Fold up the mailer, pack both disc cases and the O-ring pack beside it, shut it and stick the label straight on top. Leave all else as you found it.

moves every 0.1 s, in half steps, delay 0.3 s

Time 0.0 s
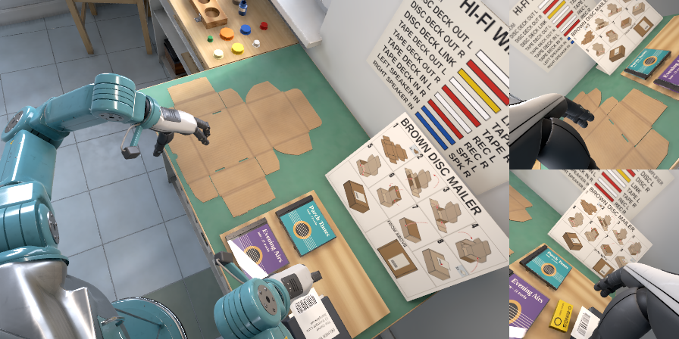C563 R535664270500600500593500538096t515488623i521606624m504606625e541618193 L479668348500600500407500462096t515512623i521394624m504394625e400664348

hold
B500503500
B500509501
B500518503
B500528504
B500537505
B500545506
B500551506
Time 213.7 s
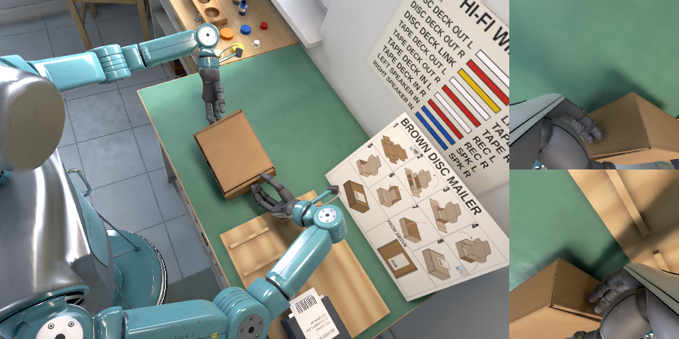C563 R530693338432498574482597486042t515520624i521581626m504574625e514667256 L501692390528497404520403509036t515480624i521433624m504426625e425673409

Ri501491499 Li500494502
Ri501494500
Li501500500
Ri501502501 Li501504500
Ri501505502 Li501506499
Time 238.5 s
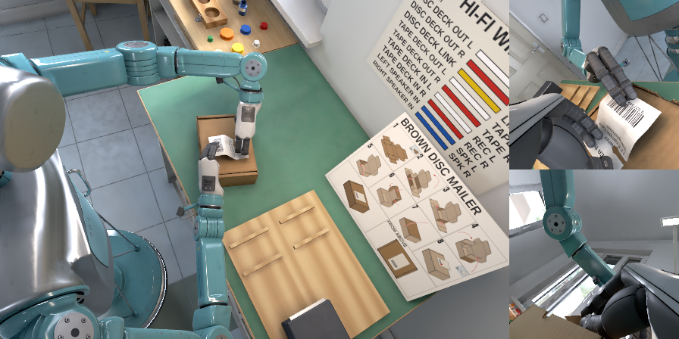C563 R497694363513532594489406533000t515540624i521552626m504552625e500689240 L516697370500600496498504600024t515473624i521433625m504434625e450655397

L499516498
Rt502505499i500496499 L500514500
R500498500t500502499i500498499m500501500 L498514501t500501501m500499501
R500494500t499500500i500500499 L498514501500498500500t500500501i500501500
R500492500t499499500i500501500m500502501 Lt500496499i500503499m500501500
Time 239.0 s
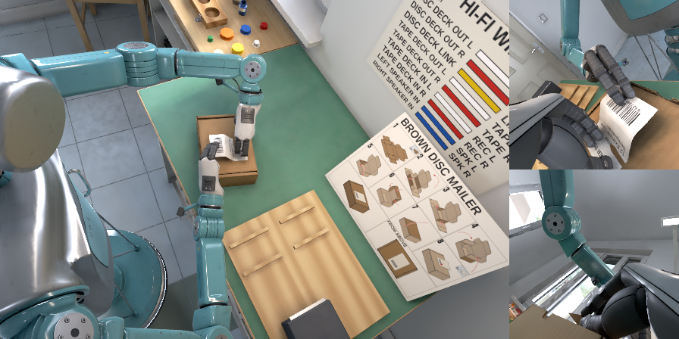C563 R497694362513532594489406533000t515539625i521552626m504551625e500688240 L516698369500600496498504600022t515471624i521435625m504434625e450655396

R500492500t500499500i500502500m500503500
Rt500498499i500503500m500503500 L500514500t500498500i500501500
Rt500495499i500507499m500506500
R493500500t500492499i500509499m500508500 Lt500497500i500501500m500501500
R482500497t500492500i500506500 Lt500503501i500497500m500499500
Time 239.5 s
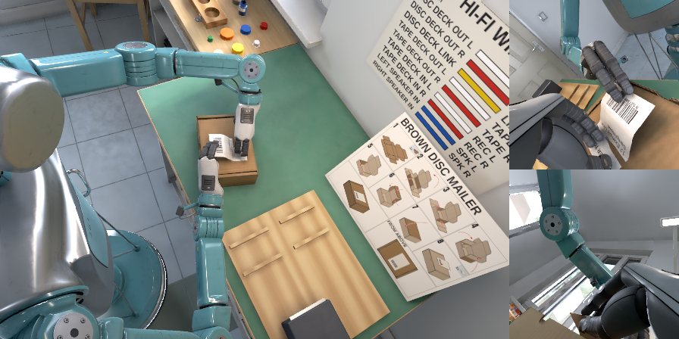C563 R497693362513532594489406533002t515537625i521554626m504553625e500689239 L516698370500600497497503600019t515470623i521437624m504435625e449656397

R478500494t499494499 Lt500504501
R479500496t501498499 Lt500505502i500497501
R485500497 Lt499506502
R496500500t501504501 Lt498507502
Rt500504501
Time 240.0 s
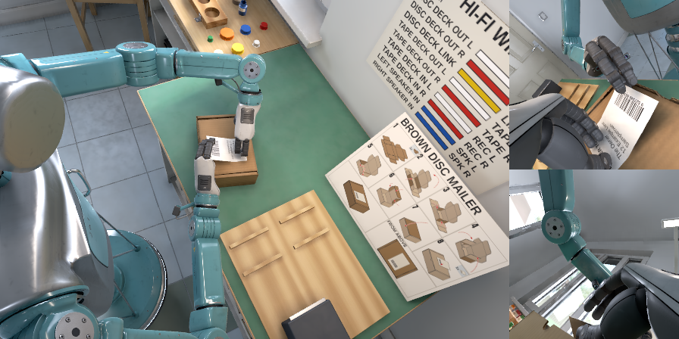C563 R493693362513532594489406534020t514527624i521562625m504562625e498691238 L516698369500600497497503600020t516469623i521434625m504434625e449656397

Lt498508502
Rt500502500 Lt498509502
hold
Lt498510501
R502502503
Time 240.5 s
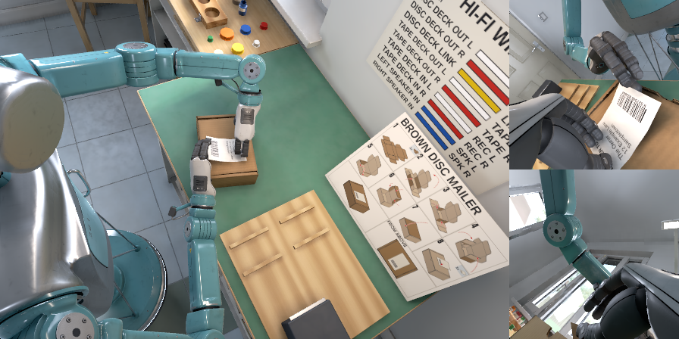C563 R492693362513532594489406533016t515531624i521562626m504562625e497691238 L516698369500600497497503600021t516469624i521434626m504434625e449656397

Lt497511501
R503502501
Lt497511502
Lt497511502
R501502502 Lt497512502
R498500501t500497500i500503500m500503501
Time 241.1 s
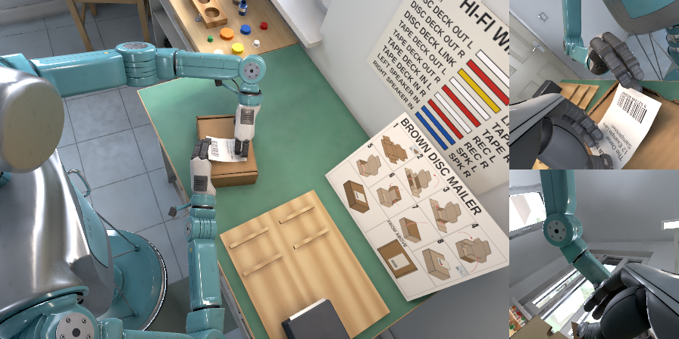C563 R492693362513532594489406533016t515531624i521562626m504562625e497691238 L516698369500600497497503600022t516471624i521434626m504434625e449656397

R495498499
R494496497t500495500i500505500m500506500 Lt497513502
R494498497t500495500i500505500m500505500
R494496497m500504500 L500514504500502500500
R493496495t500494500i500506500m500506500 L497512499503504501500
R493494492t500496500i500504500m500504500 L488512495504504500500t496513501
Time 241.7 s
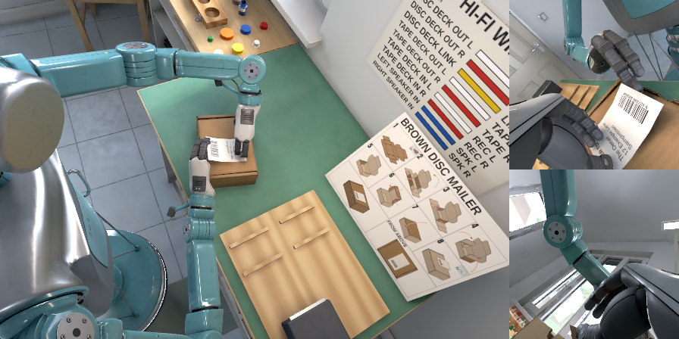C563 R491692361513532594489406533024t515528624i521566626m504566625e496692237 L516698369500600497497503600022t516471624i521434626m504434625e449656397

R492492491t500493500i500507500m500507500 L471512494
R488486484t500497500i500503500m500503500 L459512496
R485476474t500493500i500507500m500507500 L451512496t503506501e461520536
R485466458e471508454 L452512493t505502501
R486452439i500504500e465508439 L452512493t507498501
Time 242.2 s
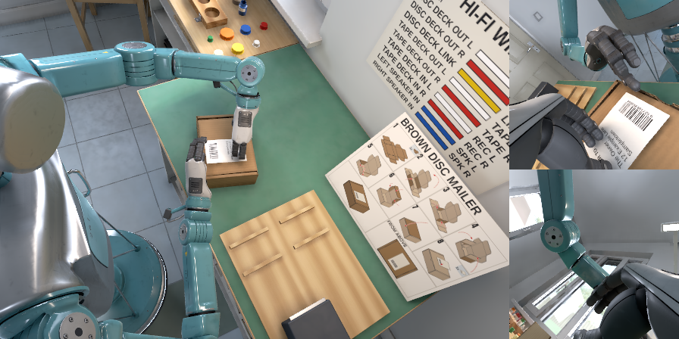C563 R489691359513532594489406534037t515521624i521573626m504573625e495693235 L514698367501600499500501600029t510478625i521434626m504434625e447657399

R485444430m500501500e460504431 L452514493t508495501
R484442428e457500433 L454514492t509493500
R486454443e470494448 L462514494t510491500
R491476473e491496475 L477516497t510490500
Re500498496 L493518500t509489499
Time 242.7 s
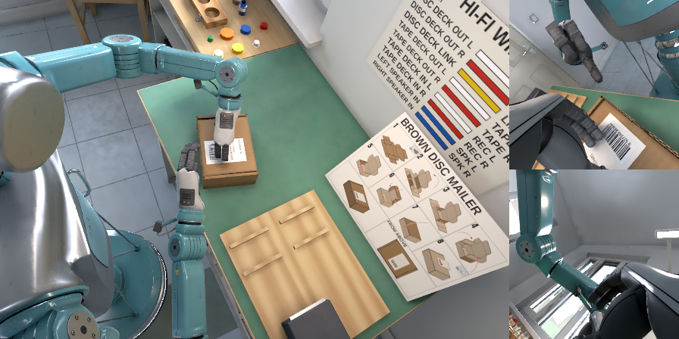C563 R485680346513532594489407534050t515515624i521580626m504580625e488694222 L502698365502600500500500600035t509484625i521434626m504434625e438661407

R502500503 Lt509489498
Lt508489498
hold
Lt505492499
L496514498t500495500i500502500m500502501
